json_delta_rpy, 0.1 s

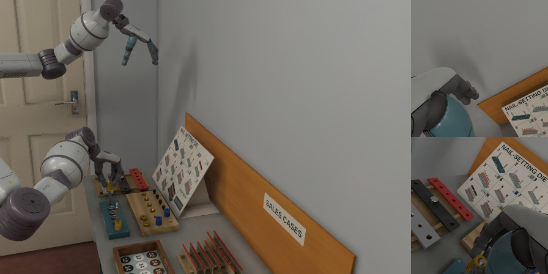R 588 -93 130, 2 0 -100, 97 25 2, 14, tips 22 41 153, 34 74 154, 9 76 155. L 800 131 587, 0 0 -100, -100 0 0, 119, tips 22 14 152, 30 -130 154, 6 -130 154. Base. Camera 236 -1608 888, 44 83 -34, 89 -45 5

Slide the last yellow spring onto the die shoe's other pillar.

{"right": {"position": {"x": -0.2, "y": -0.1, "z": -14.4}, "grip": 0.00}}
